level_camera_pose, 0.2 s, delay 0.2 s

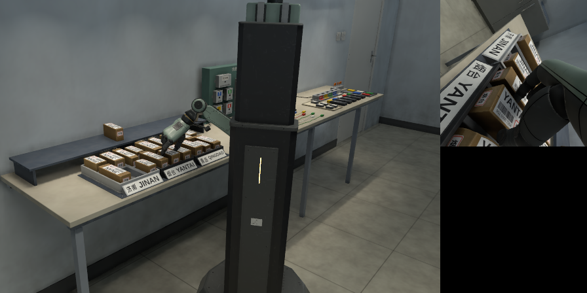R -225 660 1753, -33 90 28, -65 0 -76, 36, tips 20 18 149, 19 93 150, 8 54 76, -14 51 67. Base. Camera 666, 1 34 94, 100 -3 0
R444665688467590528435500424036t500500500i500500500m500500500r500500500 B500500500

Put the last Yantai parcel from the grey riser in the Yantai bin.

R439658691467590528435500424040t500496500i500503500m500500502r500500501
